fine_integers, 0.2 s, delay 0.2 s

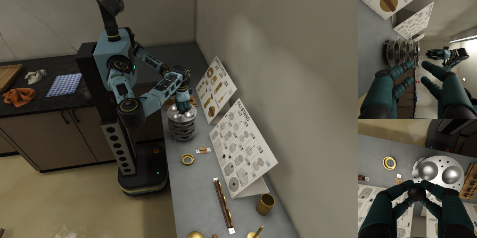R 357 -291 251, 0 1 -100, -19 98 1, 11, tips 19 -14 130, 19 13 130, -19 12 129, -19 -13 130. L 342 24 182, 18 -98 -5, -1 -5 100, 15, tips 19 15 131, 19 -16 131, -19 -16 131, -19 15 131. Base. Camera 256 -1080 945, 7 72 -69, 99 -14 -5
35718,-29127,25081,-3064,31258,103,1082,1930,-1377,12952,1857,1325,12991,-1857,1169,12933,-1857,-1292,12961,34172,2412,18187,16196,1378,1555,1479,1885,1544,13098,1857,-1555,13088,-1857,-1584,13113,-1857,1519,13146,0,0,0

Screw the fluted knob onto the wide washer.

36162,-22759,24103,-6490,30714,-52,0,1783,-169,12449,1957,-774,11991,-1757,-430,12233,-1757,595,11982,34178,2471,18182,16194,1374,1554,1475,1887,1605,13106,1857,-1530,13080,-1857,-1552,13112,-1857,1516,13151,0,-8,0
